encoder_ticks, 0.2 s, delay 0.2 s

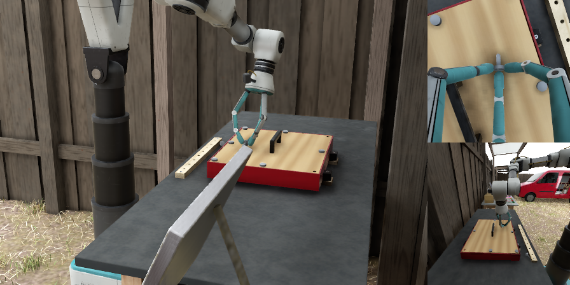R joints 85 14 -114 98 86 -86 -48, 489 -51 85, -10 -34 -94, -69 70 -18, 10, tips 0 -15 200, 14 8 199, -3 2 198. Torso joints 486. Base. Camera 883 -1418 521, -33 90 -30, 94 34 0
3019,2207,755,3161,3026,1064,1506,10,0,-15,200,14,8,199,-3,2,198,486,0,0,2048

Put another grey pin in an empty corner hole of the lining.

3052,2344,803,3249,3014,1163,1444,0,0,-12,199,11,4,198,-2,2,198,486,0,0,2048
